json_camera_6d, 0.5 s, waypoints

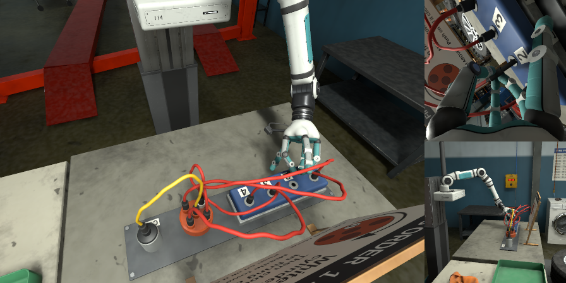R 252 85 608, -14 98 -14, 97 16 17, 9, tips 0 -12 144, 98 -31 142, 8 10 145, -7 11 144, -90 -29 145. Base. Camera 637, 2 -66 -75
{"arm": {"position": [0.252, 0.085, 0.608], "rotation": [-0.188, 0.110, 0.976, 0.972, 0.164, 0.168], "gripper": 0.009, "thumb": [0.000, -0.012, 0.144], "index": [0.098, -0.031, 0.142], "middle": [0.008, 0.010, 0.145], "ring": [-0.007, 0.011, 0.144], "little": [-0.090, -0.029, 0.145]}, "base": [0.000, 0.000, 0.000]}

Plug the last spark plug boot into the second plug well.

{"arm": {"position": [0.258, 0.104, 0.599], "rotation": [-0.161, 0.139, 0.977, 0.978, 0.157, 0.138], "gripper": 0.000, "thumb": [0.000, 0.008, 0.130], "index": [0.100, -0.033, 0.140], "middle": [-0.004, -0.006, 0.132], "ring": [0.002, -0.004, 0.133], "little": [-0.090, -0.029, 0.145]}, "base": [0.000, 0.000, -0.001]}
